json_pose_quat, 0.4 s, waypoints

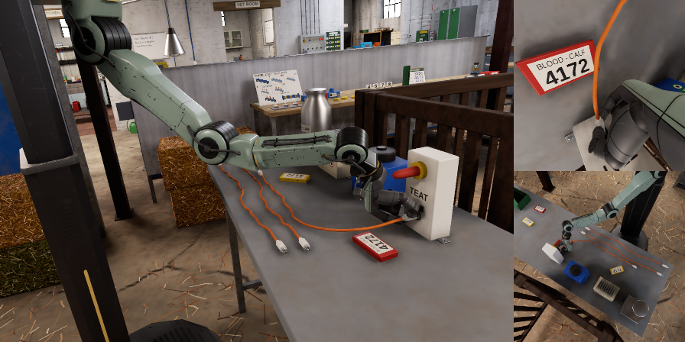R 591 -598 47, 56 -67 -49, 21 68 -70, 4, tips 22 39 128, 25 71 131, 8 54 76, -14 51 68. Base. Camera -130 -1016 482, 51 79 -34, 82 -57 -9
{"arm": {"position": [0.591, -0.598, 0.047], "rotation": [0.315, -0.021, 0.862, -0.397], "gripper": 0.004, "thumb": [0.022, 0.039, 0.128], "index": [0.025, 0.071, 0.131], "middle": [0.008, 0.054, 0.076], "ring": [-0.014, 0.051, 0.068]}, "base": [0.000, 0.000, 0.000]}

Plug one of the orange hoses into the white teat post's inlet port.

{"arm": {"position": [0.599, -0.602, 0.048], "rotation": [0.296, -0.049, 0.846, -0.441], "gripper": 0.000, "thumb": [0.025, 0.064, 0.115], "index": [0.029, 0.047, 0.115], "middle": [0.008, 0.054, 0.075]}, "base": [0.000, 0.000, 0.001]}
